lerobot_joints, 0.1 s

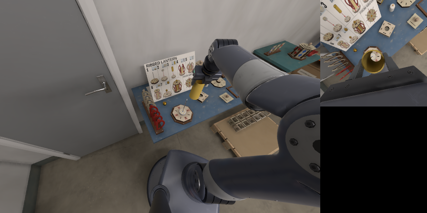R joints -18 10 92 0 59 -1, 470 130 317, 32 10 -94, 31 -95 1, 57. Torso joints 503. Base. Camera 7 179 717, 52 19 -83, 35 -94 0
{"j1.pos": -17.6, "j2.pos": 9.6, "j3.pos": 91.6, "j4.pos": -0.2, "j5.pos": 59.2, "j6.pos": -0.8, "grip.pos": 52, "t1.pos": 503.3, "forward.pos": 0.0, "left.pos": 0.0, "turn_left.pos": 0.0}

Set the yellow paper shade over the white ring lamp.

{"j1.pos": -22.4, "j2.pos": 8.6, "j3.pos": 93.8, "j4.pos": 0.1, "j5.pos": 58.1, "j6.pos": -0.4, "grip.pos": 50, "t1.pos": 503.1, "forward.pos": 0.0, "left.pos": -0.1, "turn_left.pos": 0.0}
